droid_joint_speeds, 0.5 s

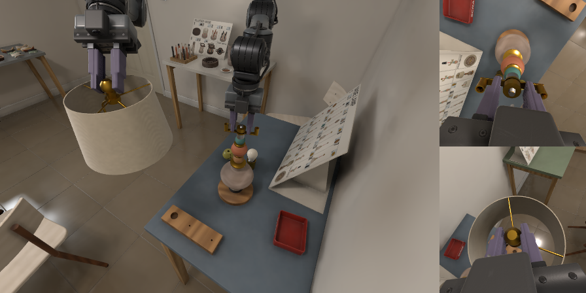R joints 44 0 -19 69 -10 -65 23, 774 -97 1261, 72 9 -69, 14 -99 1, 26. L joints 38 -4 -4 55 -11 -94 5, 631 167 1068, -1 0 -100, -20 -98 0, 37. Torso joints 689. Base. Camera 1105 139 1428, -73 -6 -68, -8 100 0

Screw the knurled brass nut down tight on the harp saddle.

[0.00, 0.00, 0.00, 0.00, 0.00, 0.00, 0.00, 0.84, 0.03, -0.06, -0.16, -0.06, 1.08, 0.02, 1.31, 0.60, 0.000, 0.000, 0.000, 0.000]
